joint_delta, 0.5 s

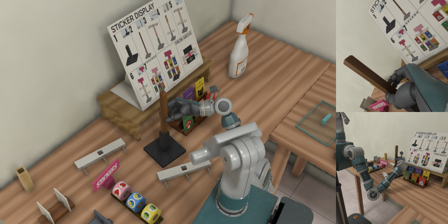R joints -5 29 44 117 97 -72 42, 438 -310 197, 31 94 -11, 95 -31 -1, 14, tips 15 32 124, 24 61 126, 6 61 125, -10 43 56, -22 42 51. Torso joints 679. Base. Camera -73 495 1209, 37 -59 -72, -85 -52 -1

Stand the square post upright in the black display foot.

R480460490473501502428486t501514495i499493498m500494497r500499500l500500500 B500500500
